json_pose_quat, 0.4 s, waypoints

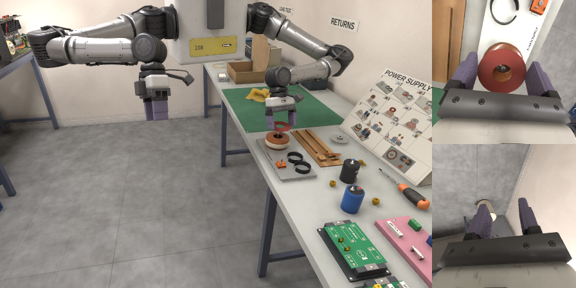R 485 -329 1110, 40 -9 -91, 90 23 37, 46. L 415 142 960, 39 -3 -92, -7 -100 0, 80. Base. Camera 1168 -435 1429, -79 32 -52, 38 92 0
{"right": {"position": [0.485, -0.329, 1.110], "rotation": [0.186, 0.613, 0.762, 0.093], "gripper": 0.046}, "left": {"position": [0.415, 0.142, 0.960], "rotation": [0.008, 0.979, -0.036, 0.199], "gripper": 0.080}, "base": [0.000, 0.000, 0.000]}

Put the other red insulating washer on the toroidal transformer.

{"right": {"position": [0.485, -0.328, 1.110], "rotation": [0.186, 0.612, 0.763, 0.093]}, "left": {"position": [0.416, 0.140, 0.955], "rotation": [0.007, 0.979, -0.038, 0.199], "gripper": 0.074}}
